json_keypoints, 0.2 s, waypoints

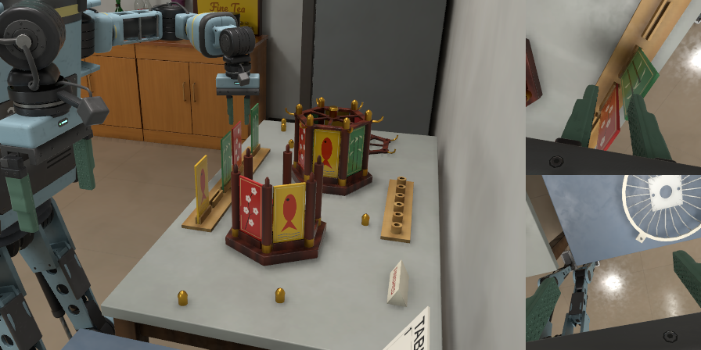R 412 -381 372, 0 0 -100, 0 -100 0, 110. L 380 410 221, 0 0 -100, -96 -27 -1, 30. Base. Camera 838 -898 690, -26 87 -42, 96 29 0
{"right": {"points": [411.4, -380.6, 491.9, 411.8, -315.7, 371.8, 411.7, -445.7, 371.9]}, "left": {"points": [379.8, 409.2, 340.7, 356.2, 403.0, 220.5, 404.4, 416.7, 220.8]}, "base": [0.0, 0.0, 0.000]}

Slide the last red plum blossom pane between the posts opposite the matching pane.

{"right": {"points": [411.2, -380.7, 491.5, 411.9, -315.7, 371.5, 411.7, -445.7, 371.6]}, "left": {"points": [356.1, 464.0, 329.6, 331.8, 461.5, 209.5, 381.6, 467.2, 209.8]}, "base": [0.1, 0.0, 0.000]}
